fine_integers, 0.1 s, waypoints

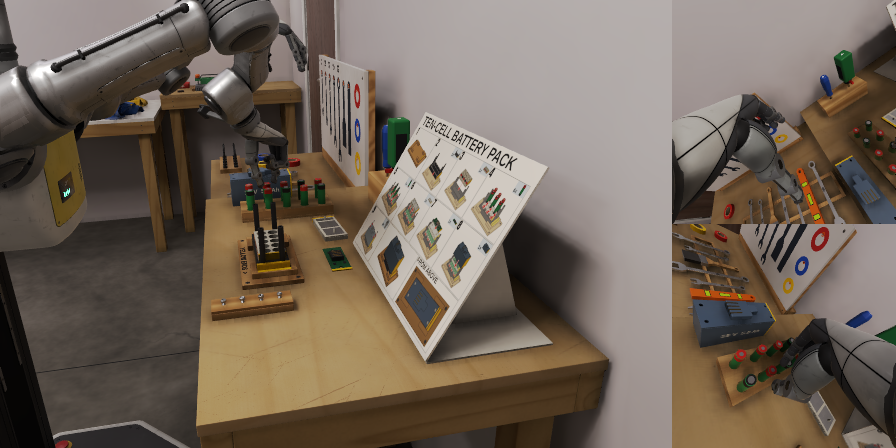R 501 164 97, 0 -1 -100, 79 62 -1, 13, tips 15 30 134, 17 71 136, 7 47 80, -11 44 72. L 560 368 325, 0 0 -100, -100 0 0, 104, tips 9 10 133, 25 -112 135, 6 -113 135, -11 -113 131. Base. Camera 419 -1038 448, 18 91 -36, 98 -21 -2
50140,16352,9710,-13769,-28233,111,1346,1513,2953,13377,1674,7133,13562,685,4705,7978,-1110,4354,7169,55996,36848,32548,22201,-22180,-16,10370,877,990,13309,2491,-11246,13485,646,-11256,13531,-1139,-11326,13128,0,0,0

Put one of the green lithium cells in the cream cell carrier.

50234,17499,9315,-13286,-28430,-4,1335,1496,2946,13373,1687,7155,13527,591,4708,8045,-1075,4431,7122,55985,36758,32582,22206,-22188,-6,10370,877,990,13309,2491,-11246,13485,646,-11257,13531,-1140,-11326,13128,-19,3,2
